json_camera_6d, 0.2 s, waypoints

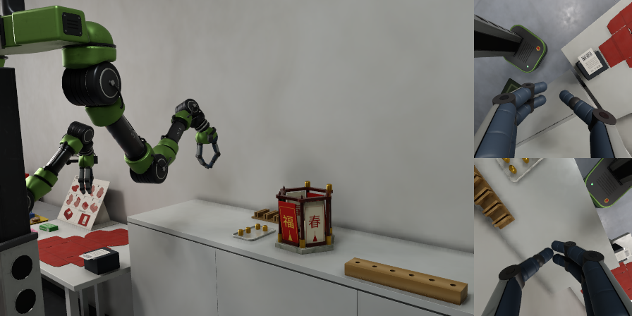R -115 27 1805, 6 99 15, -93 11 -34, 0, tips 0 -8 145, 12 6 145, -12 6 146. L -592 124 1773, 2 100 5, -6 -5 100, 19, tips 0 19 145, 12 -18 147, -12 -18 146. Base. Camera 509, -3 -99 -14
{"right": {"position": [-0.115, 0.027, 1.805], "rotation": [0.350, 0.119, -0.929, -0.935, 0.109, -0.339], "gripper": 0.000, "thumb": [0.000, -0.008, 0.145], "index": [0.012, 0.006, 0.145], "middle": [-0.012, 0.006, 0.146]}, "left": {"position": [-0.592, 0.124, 1.773], "rotation": [-0.998, 0.021, -0.059, -0.060, -0.046, 0.997], "gripper": 0.019, "thumb": [0.000, 0.019, 0.145], "index": [0.012, -0.018, 0.147], "middle": [-0.012, -0.018, 0.146]}, "base": [0.000, 0.000, 0.000]}

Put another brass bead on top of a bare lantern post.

{"right": {"position": [-0.114, 0.027, 1.804], "rotation": [0.351, 0.115, -0.929, -0.934, 0.114, -0.339], "gripper": 0.057, "thumb": [0.000, -0.040, 0.146], "index": [0.012, 0.042, 0.146], "middle": [-0.012, 0.038, 0.147]}, "left": {"position": [-0.591, 0.124, 1.773], "rotation": [-0.998, 0.019, -0.059, -0.060, -0.050, 0.997], "gripper": 0.019, "thumb": [0.000, 0.019, 0.145], "index": [0.012, -0.018, 0.146], "middle": [-0.012, -0.018, 0.146]}, "base": [0.000, 0.000, 0.000]}
